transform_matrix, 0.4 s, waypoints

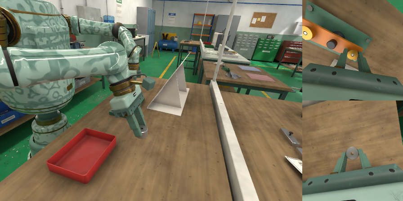R 522 -375 142, 37 -12 -92, -29 -96 1, 34. L 469 54 82, 0 0 -100, 4 100 0, 29. Base. Camera 523 -742 425, 6 89 -46, 100 -4 6
right matrix: 0.883 -0.289 0.371 0.522 -0.262 -0.957 -0.121 -0.375 0.390 0.010 -0.921 0.142; gripper: 0.034
left matrix: -0.999 0.039 -0.003 0.469 0.039 0.999 0.000 0.054 0.003 0.000 -1.000 0.082; gripper: 0.029
base: 0.000 0.000 0.000

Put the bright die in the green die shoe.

right matrix: 0.887 -0.285 0.364 0.447 -0.259 -0.958 -0.120 -0.355 0.383 0.012 -0.924 0.143; gripper: 0.000
left matrix: -0.650 -0.760 -0.003 0.470 -0.760 0.650 -0.003 0.055 0.004 0.000 -1.000 0.082; gripper: 0.019
